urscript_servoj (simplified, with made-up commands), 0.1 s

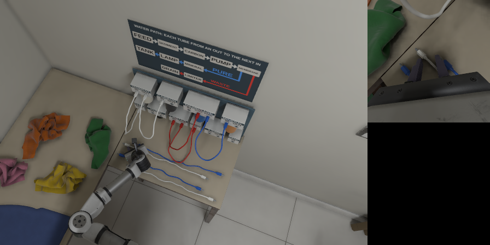R joints -84 94 101 115 138 71 -88, 745 315 29, 51 49 -71, 70 -72 0, 32. Torso joints 545. Base. Camera 302 -85 1535, 39 10 -91, 24 -97 -1
servoj([-1.4689, 1.6355, 1.7692, 2.0089, 2.4030, 1.2402, -1.5347])
rq_move(181)
set_torso([0.545])
set_base([0.000, 0.000, 0.0000])

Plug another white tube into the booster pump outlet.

servoj([-1.4636, 1.6162, 1.7879, 1.9788, 2.4239, 1.2131, -1.5230])
set_base([0.000, 0.000, -0.0003])
